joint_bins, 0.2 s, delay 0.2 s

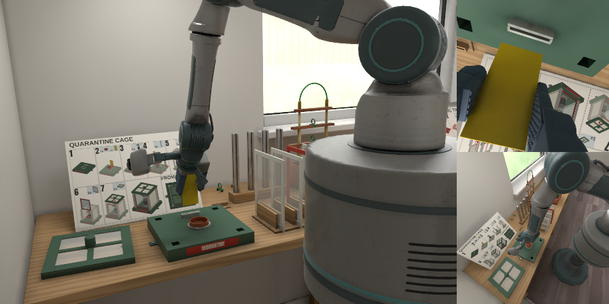R joints -55 60 108 41 -30 -13, 454 472 127, 58 27 -77, -43 91 -1, 49. Torso joints 344. Base. Camera -646 294 477, 98 3 -21, 2 -100 -3

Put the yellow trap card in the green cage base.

128 128 128 128 128 128 112 128 128 128 128
